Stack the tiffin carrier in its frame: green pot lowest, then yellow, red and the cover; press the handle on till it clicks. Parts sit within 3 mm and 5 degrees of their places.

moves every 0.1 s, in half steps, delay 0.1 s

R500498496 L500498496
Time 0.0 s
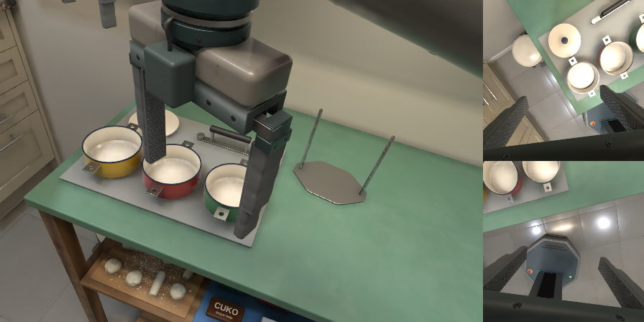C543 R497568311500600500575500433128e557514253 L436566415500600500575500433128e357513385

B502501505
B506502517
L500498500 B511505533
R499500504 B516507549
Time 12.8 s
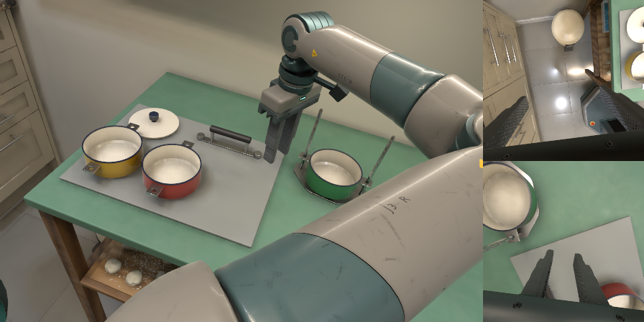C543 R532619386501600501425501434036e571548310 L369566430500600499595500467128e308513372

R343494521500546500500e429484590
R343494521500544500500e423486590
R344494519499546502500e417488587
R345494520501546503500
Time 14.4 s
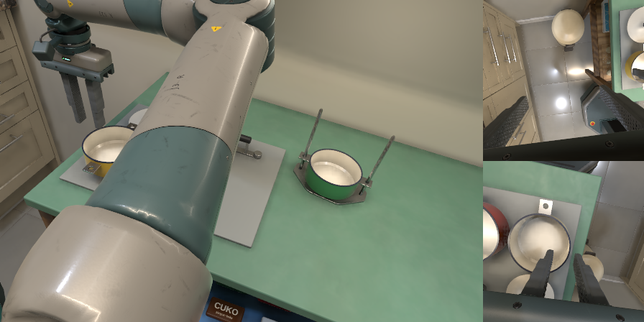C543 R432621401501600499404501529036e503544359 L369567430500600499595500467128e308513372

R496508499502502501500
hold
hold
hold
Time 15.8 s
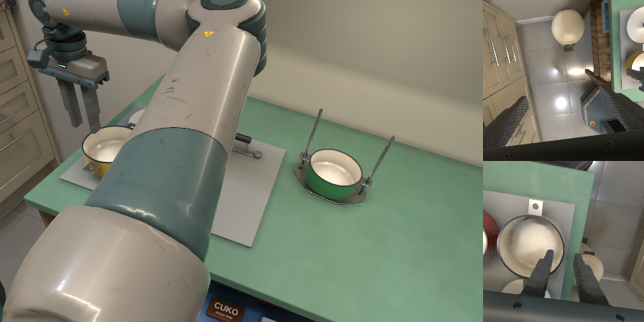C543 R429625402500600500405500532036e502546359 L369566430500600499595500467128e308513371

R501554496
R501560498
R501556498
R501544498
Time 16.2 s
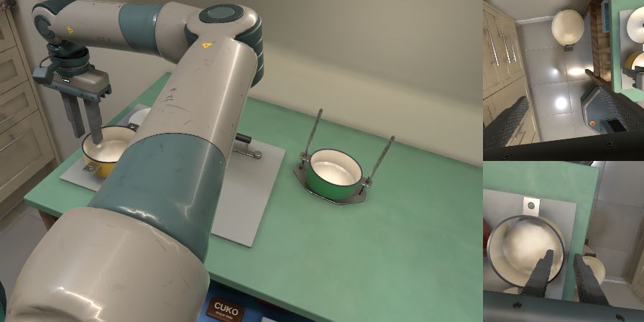C543 R429634401500600500405500532036e502550360 L369566430500600500595500467128e308513371

R501528496
hold
hold
hold
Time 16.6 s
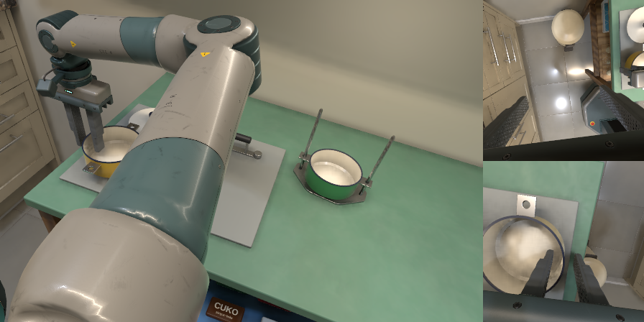C543 R429639401500600500405500532036e501554360 L369566430500600500595500467128e308513371

R501498498502500501464
hold
hold
hold
R501494496
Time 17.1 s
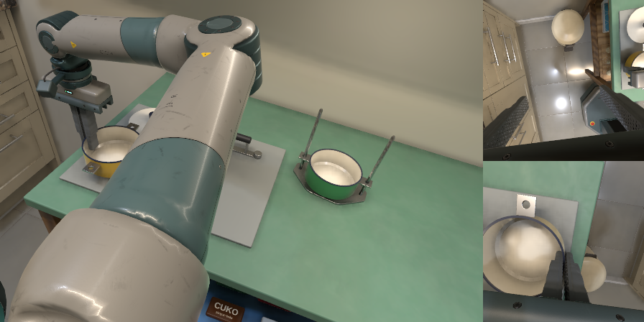C543 R429639401500600500405500532004e502554360 L369566430500600500595500467128e308513371

R501474496
R503446497
R505410498500498500500
R508382497
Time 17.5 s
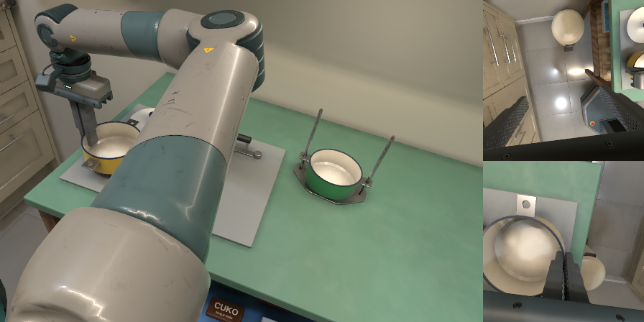C543 R429634401500600501405499533004e502552360 L369566430500600499595500467128e308513371

R517362494498494499500
R529354492498492499500
R547356491498486499500
R565364488500482500500
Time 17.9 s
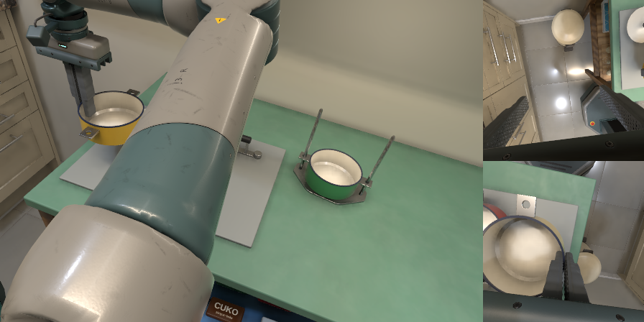C543 R432612401500600500404500529004e505540358 L369566430500600499595500467128e308513371

R590382485500474500500
R611402480500468500500
R632432478498462499500
R643458476499460497500
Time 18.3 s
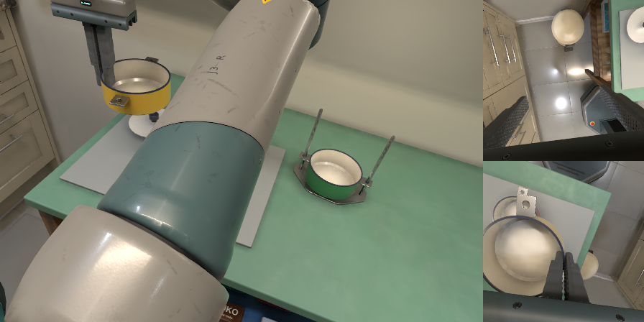C543 R448592399499600501401499514004e517529351 L369566430500600499595500467128e308513371

R650478476499458497500
R650488476499456497500
R651494475498456499500
R651494475498456499500
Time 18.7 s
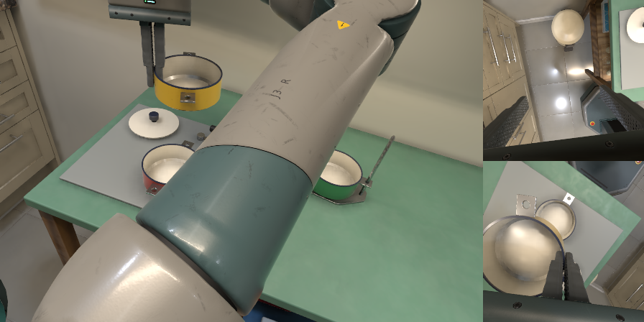C543 R470589395500600501400500491004e536530341 L369566430500600499595500467128e308513371

R652496475500456500500e594520428
R652496475501456498500
R654496476501456498500
R652494475499456497500
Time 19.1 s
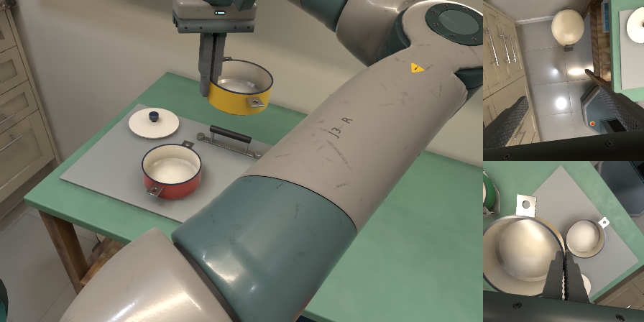C543 R496588392499600500406499465004e553533329 L369566430500600499595500467128e308513371

R652494475499456497500
R652496475501456498500
R652496475501456498500
R651496475501456498500e546514434
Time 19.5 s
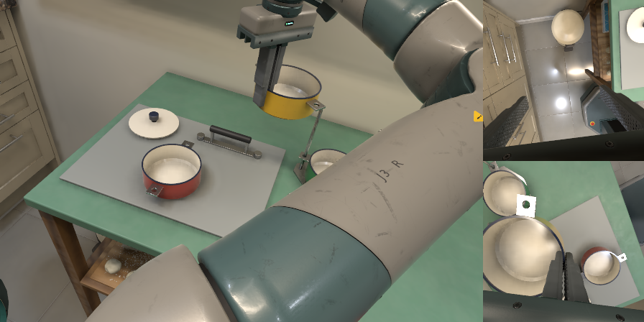C543 R525588387499600500421499439004e565537316 L369566430500600499595500467128e308513371

R651496475501456498500e539512440
R650496476501456498500e532510446
R642500475501460498500e527512455
R629502479501464498500
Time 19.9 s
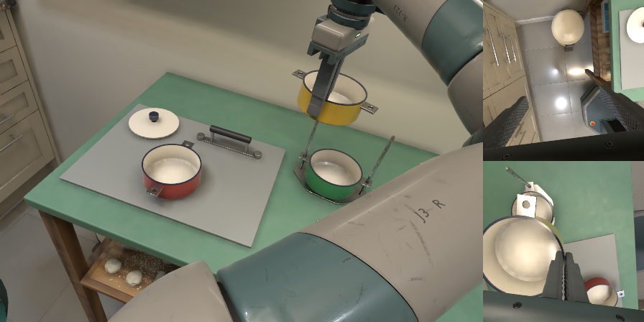C543 R548587384499600500437499423004e573540304 L369566430500600500595500467128e308513371

R602506483501470498500
R572510488501478498500
R540508492501488496500
R517502496
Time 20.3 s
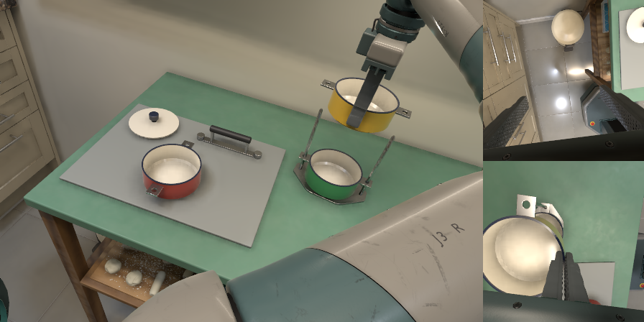C543 R568589381499600500453499412004e576542298 L369566430500600500595500467128e308513371

R503498497501498498500
hold
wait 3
R498496499
R496496500
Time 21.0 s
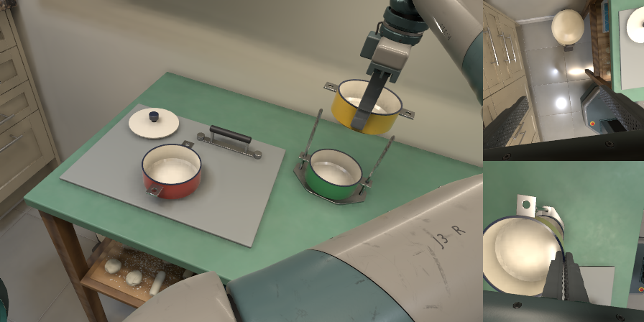C543 R569590380500600500454499411004e576542298 L369566430500600500595500467128e308513371

hold
hold
hold
hold
R497520497503500499500
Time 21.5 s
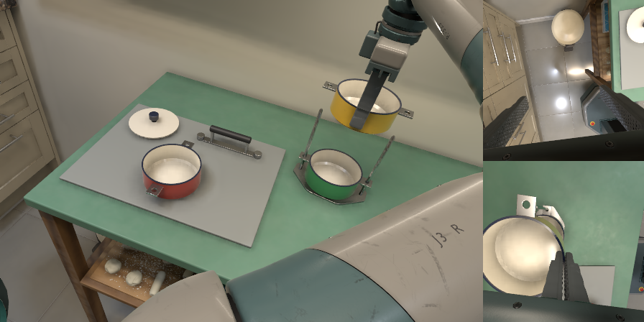C543 R569590381500600500454499411004e576542298 L369566430500600500595500467128e308513371

R497542497
R499564497
R500568496
R499558497
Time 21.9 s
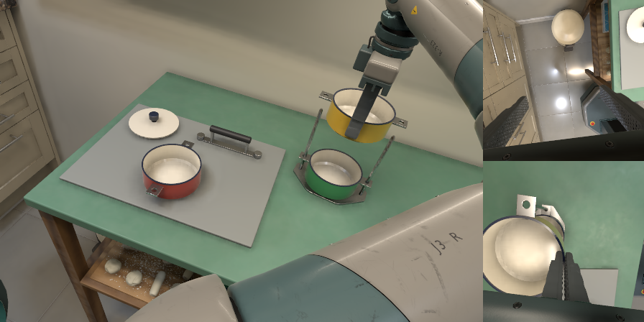C543 R569597381500600500455500411004e577545297 L369566430500600500595500467128e308513371

R499546497
R498542499
R499550497
R499570497
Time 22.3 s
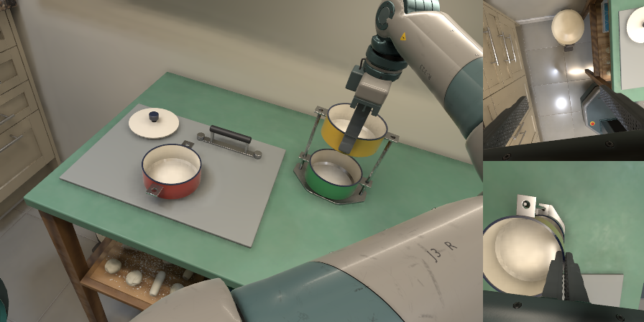C543 R569605380500600500454500411004e578550296 L369566430500600500595500467128e308513371

R499588497
R499590497
R499578497e501530498
R499558497
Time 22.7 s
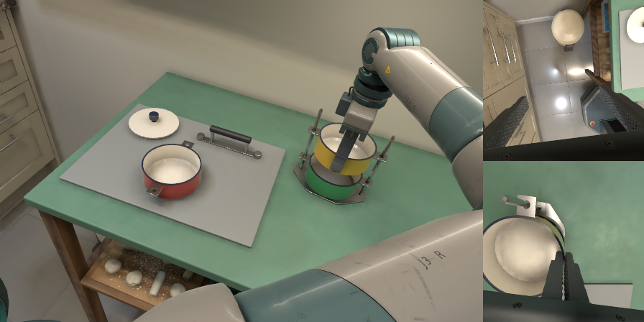C543 R568621380500600500454500411004e579556296 L369566430500600500595500467128e308513371

R499538497
R498518499
hold
hold
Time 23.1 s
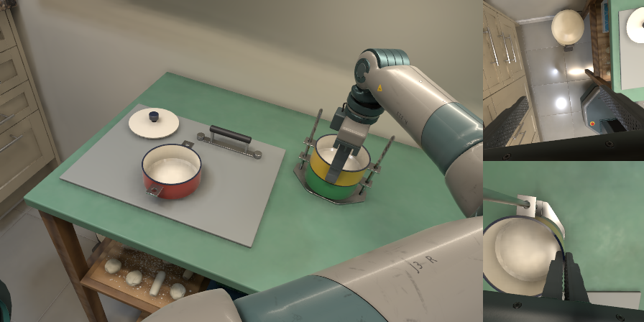C543 R568628380500600500454500411004e579559295 L369566430500600500595500467128e308514371

hold
R499498497500500500532
hold
hold
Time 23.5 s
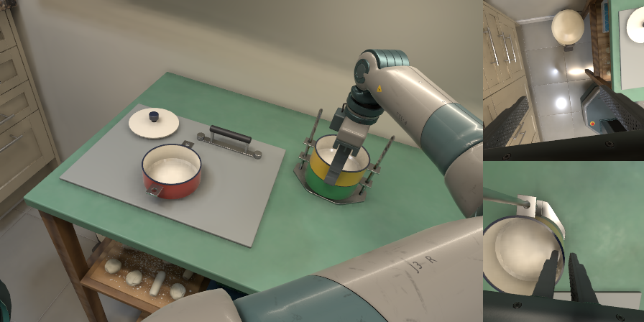C543 R568628380500600500454500411034e579559295 L369566430500600500595500467128e308514371

hold
R500494500
R500470500
R498438499
R488402497503492499500
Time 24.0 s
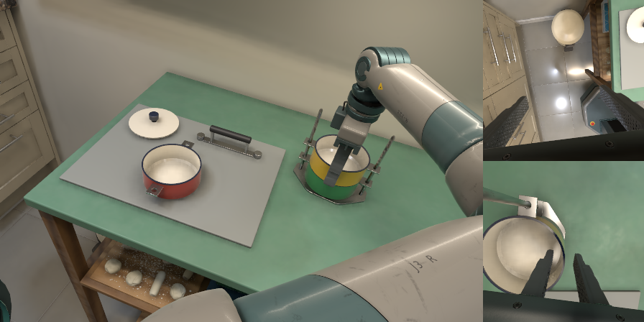C543 R569626381500600500454500411036e579559295 L369566430500600500595500467128e308514371

R471384497500482500500
R439400495500462500500
R411434496498442499500
R390476494500428500500
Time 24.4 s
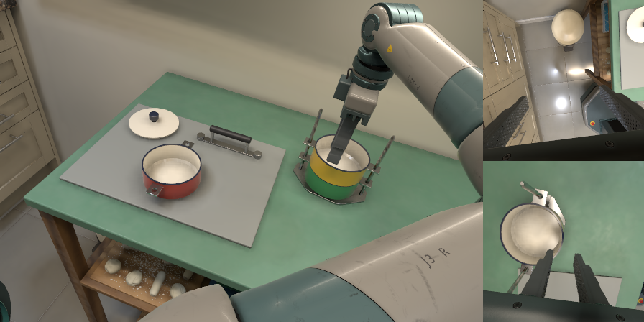C543 R562609380500600501467501406036e578552296 L369566430500600500595500467128e308514371

R385500497500424500500e485496533
R384516494500424500500e483502536
R384524494500424500500e482508540
R381526495499424502500e476508549
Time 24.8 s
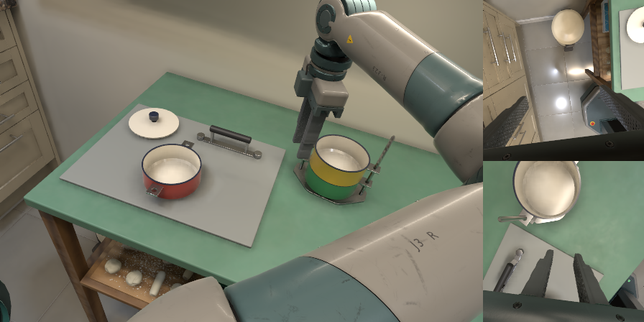C543 R543609380501600501511501401036e576550300 L369566430500600499595500467128e309514371

R381528495499424502500e472510553
R381530495499422502500
R383530496499422502500
R384530494500424500500
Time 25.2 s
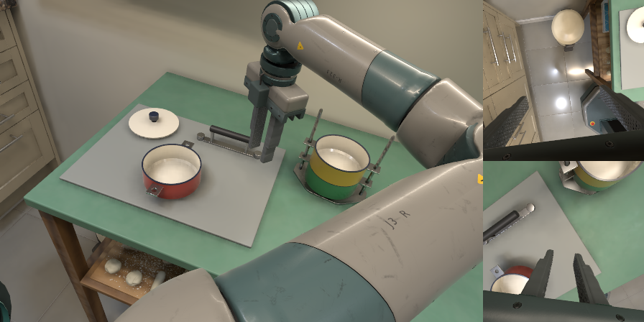C543 R523614380500600501555501416036e572552308 L369566430500600499595500467128e309514371

R386530495500424500500
R390532494500428500500
R398534496499434502500
R420536496499448502500
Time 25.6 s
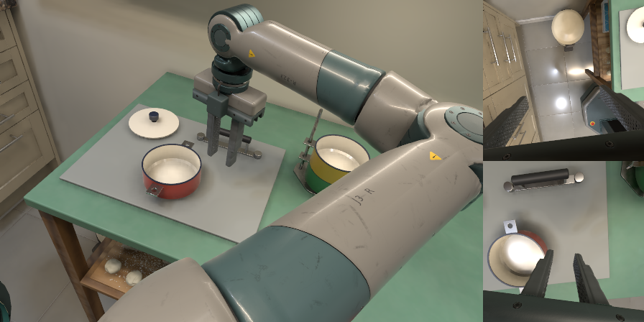C543 R503619379500600500585500448036e565555319 L369566430500600500595500467128e309514371

R443534496499464502500
R469524496500480500500
hold
hold
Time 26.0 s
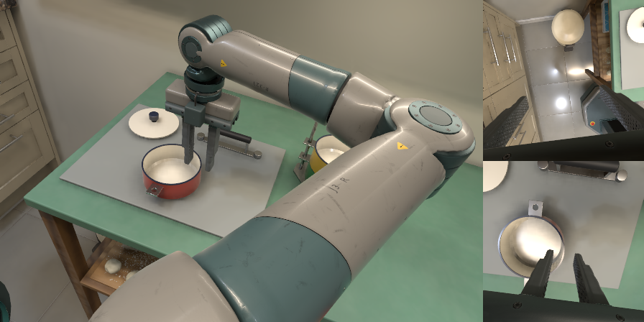C543 R494625379500600500594500467036e560558326 L369566430500600499595500467128e309514371

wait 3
R503498499
R503498497
hold
hold
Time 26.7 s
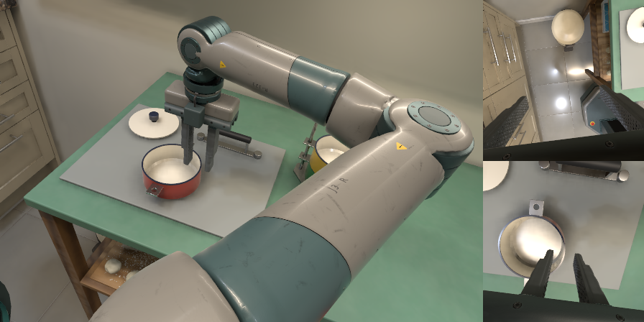C543 R494625379500600500595500467036e560559326 L369566430500600500595500467128e309514371

hold
R501516498
R503536499
R503556499
R503562499e500532500
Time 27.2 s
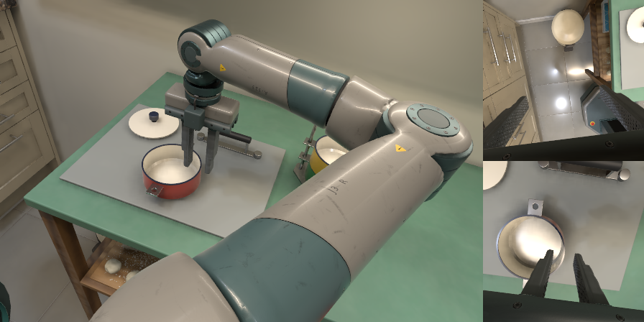C543 R494627379500600500595500467036e560560326 L369566430500600500595500467128e309514371

R501558498
R501546498502498501500
R501528498
hold
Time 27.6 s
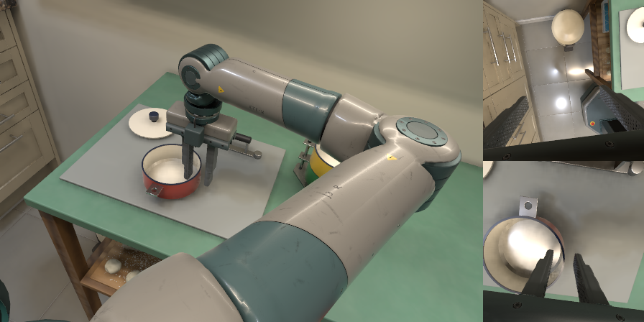C543 R494637379500600500595500468036e560565326 L369566430500600500595500467128e308513371

R501502498
hold
hold
R501498498500500500464
hold
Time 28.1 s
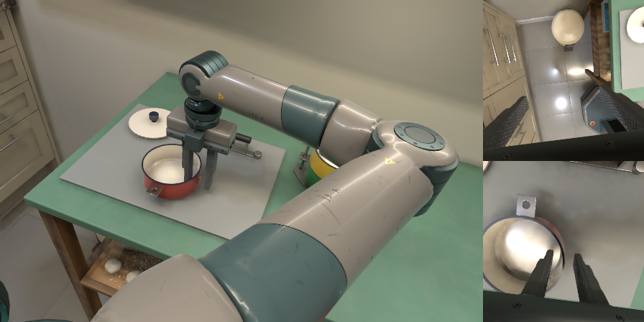C543 R494639379500600500595501468036e560566325 L369566430500600499595500467128e308513371

hold
hold
R501484498
R501460498
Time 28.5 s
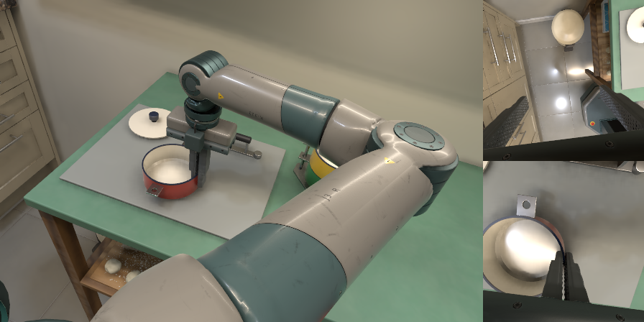C543 R494639379500600500595500468004e560566326 L369566430500600500595500467128e308513371

R501422498500502500500
R503386497500504500500
R512360498500508500500
R520344497500514500500e505416487
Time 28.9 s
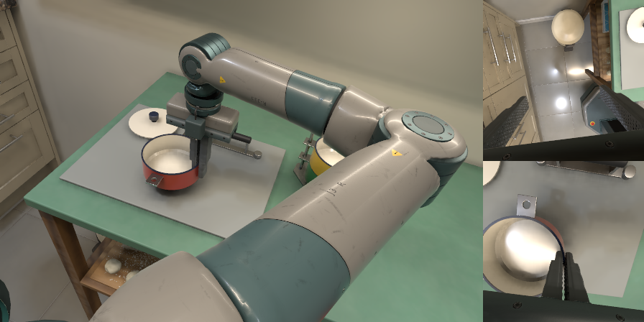C543 R494632379500600500595500468004e560561326 L369566430500600499595500467128e308513371

R538344498499524502500e509416478
R556348499499536502500e513418468
R580368500500550500500e522432455
R600396499500564500500e527450450
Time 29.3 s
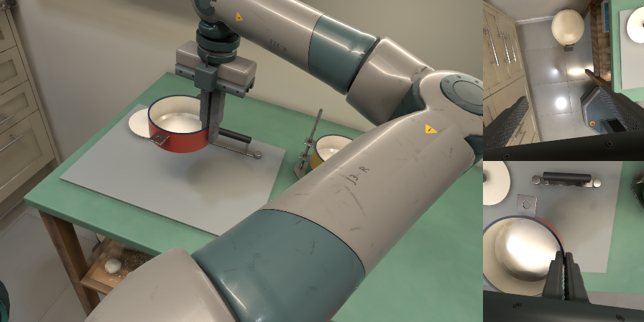C543 R500603379500600500590500456004e562546322 L369566430500600499595500467128e308513371

R612432500500574500500e533470444
R618462500500578500500
R621482499500580500500
R621492499503580499500
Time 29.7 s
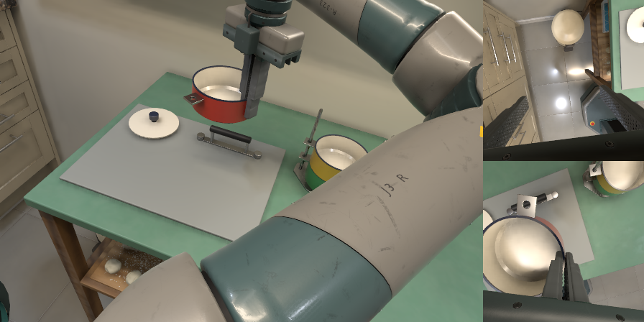C543 R518589380499600500565500424004e567539313 L369566430500600500595500467128e308513371

R621494499503578499500
R620494501501578498500
R620494501500578500500
R620494501501578498500e515498469
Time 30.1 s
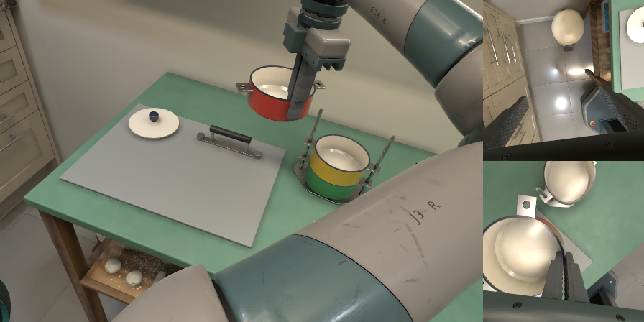C543 R539588380500600500523500403004e572540304 L369566430500600500595500467128e308513371

R617496500503576499500
R610498499503572499500
R593504499501562498500
R574510500501548498500
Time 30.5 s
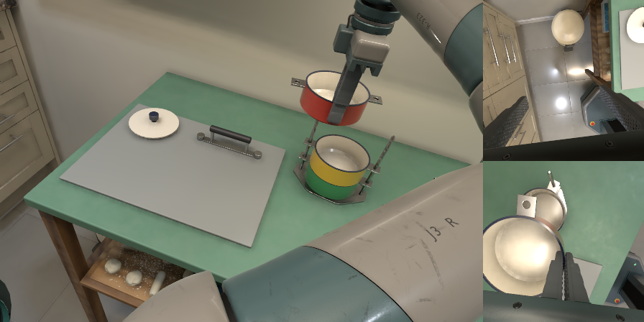C543 R559588380499600500477500403004e575540299 L369566430500600500595500467128e308513371

R548510500501532498500
hold
hold
hold
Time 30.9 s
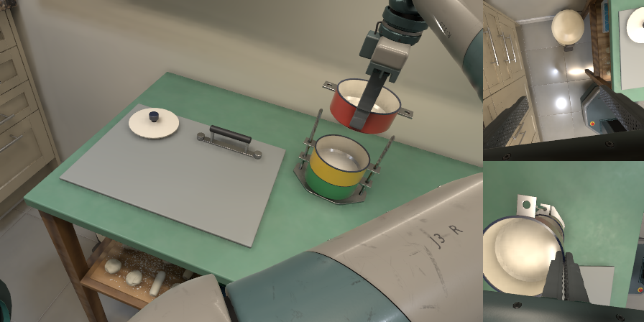C543 R569590380499600500456500410004e576541297 L369566430500600500595500467128e308513371

hold
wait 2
R496498499
hold
R496496499
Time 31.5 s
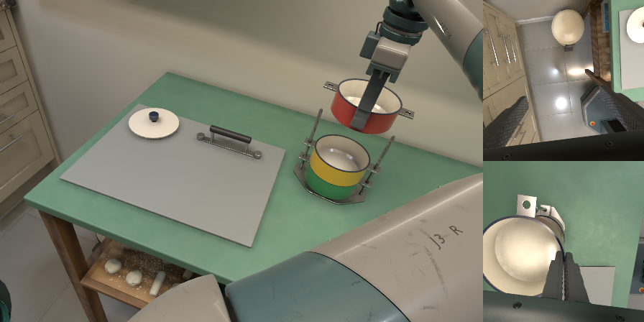C543 R569590380500600500455500411004e576541297 L369566430500600500595500467128e308513371

R498496499
hold
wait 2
R499518497
R499540497
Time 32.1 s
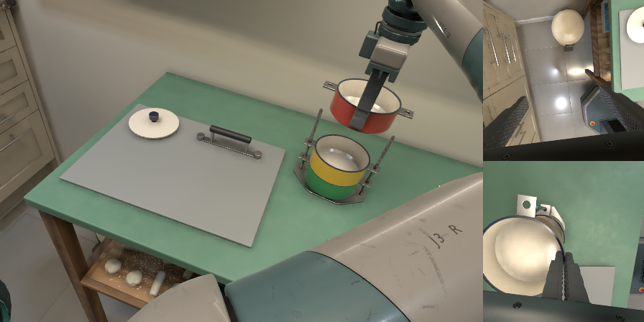C543 R569590381500600500455500411004e576541298 L369566430500600500595500467128e308513371

R500560496501500498500
R500566496
R500558496
R499546497
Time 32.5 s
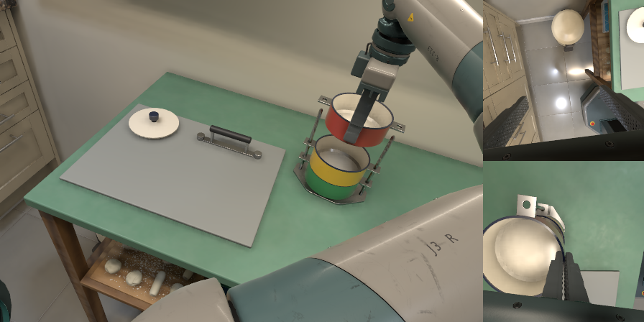C543 R569600380501600500455500411004e577545297 L369566430500600500595500467128e308513371

R498540499
R498542499
R499548497e502518501
R499552497e502518501
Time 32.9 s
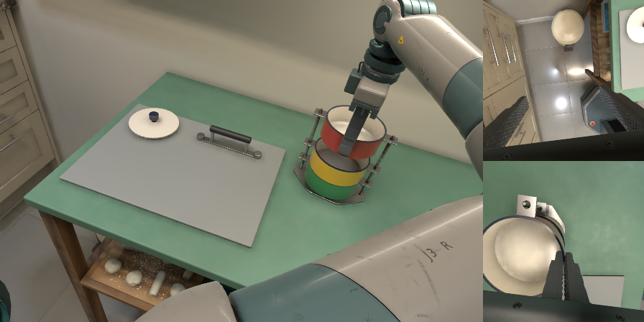C543 R569608380501600500455500411004e578549296 L369566430500600500595500467128e308513371

R499546497
R499536497
R499518497
hold
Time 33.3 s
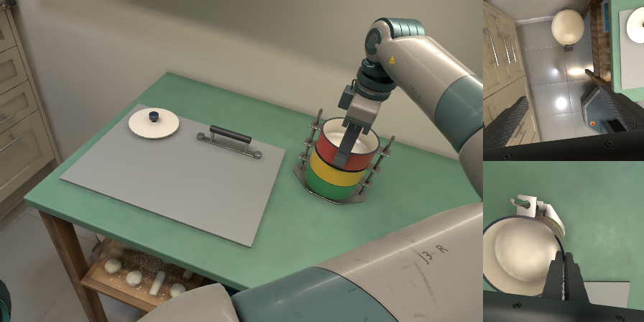C543 R569615380500600500455500411004e578552296 L369566430500600500595500467128e308513371

hold
hold
R498498499500500500540
R498498499500500500540
R499498497500500500540
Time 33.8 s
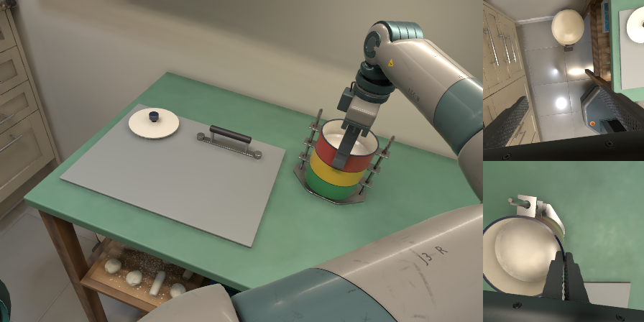C543 R569616380500600500455500411010e578553295 L369566430500600500595500467128e308513371

R499498497500500500511
R501494498
R501470498
R496442500502500501500
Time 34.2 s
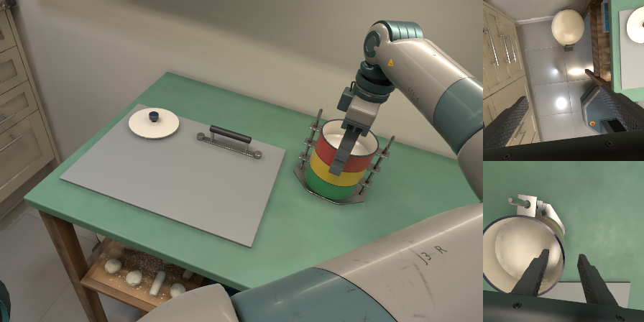C543 R569616380500600500455500411051e578552296 L369566430500600500595500467128e308513371

R471418512
R442414526502498505500
R402440545503496510500
R377476558504494512500e464488567
